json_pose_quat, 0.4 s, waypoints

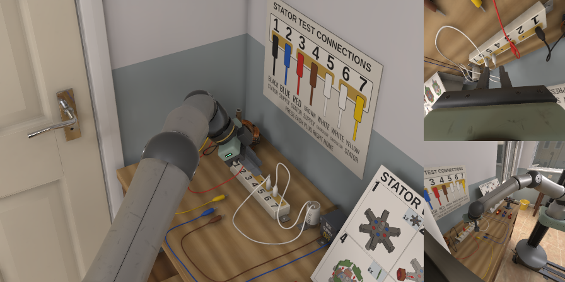R 485 -586 922, -28 -53 -80, 83 -55 7, 21. Camera -467 28 1859, 71 -37 -60, -47 -88 -2
{"arm": {"position": [0.485, -0.586, 0.922], "rotation": [0.177, 0.840, 0.442, -0.261], "gripper": 0.021}}

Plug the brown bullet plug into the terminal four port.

{"arm": {"position": [0.481, -0.549, 0.944], "rotation": [0.302, 0.905, 0.216, -0.207]}}
